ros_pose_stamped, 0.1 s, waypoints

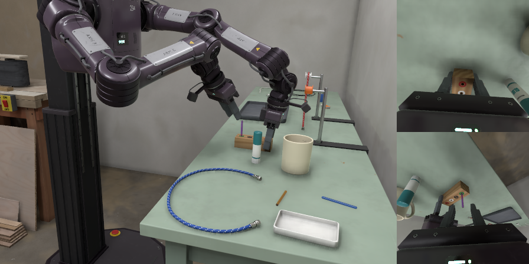R 490 47 115, 37 43 -82, -76 65 0, 36. L 605 71 22, -14 0 -99, -2 -100 0, 45. Base. Camera 710 -1004 391, -29 91 -30, 95 31 2
right_pose: {position: {x: 0.4900, y: 0.0466, z: 0.1153}, orientation: {x: -0.399, y: 0.867, z: 0.125, w: 0.272}}
right_gripper: {position: 0.0360}
left_pose: {position: {x: 0.6053, y: 0.0711, z: 0.0223}, orientation: {x: -0.997, y: 0.010, z: 0.072, w: 0.001}}
left_gripper: {position: 0.0446}
base: {forward: 0.0000, left: 0.0000, turn_left: 0.000}

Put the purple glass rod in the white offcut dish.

right_pose: {position: {x: 0.4933, y: 0.0501, z: 0.1091}, orientation: {x: -0.399, y: 0.867, z: 0.125, w: 0.272}}
left_pose: {position: {x: 0.6051, y: 0.0710, z: 0.0230}, orientation: {x: -0.998, y: 0.009, z: 0.068, w: 0.000}}
left_gripper: {position: 0.0348}
base: {forward: -0.0002, left: 0.0006, turn_left: 0.000}
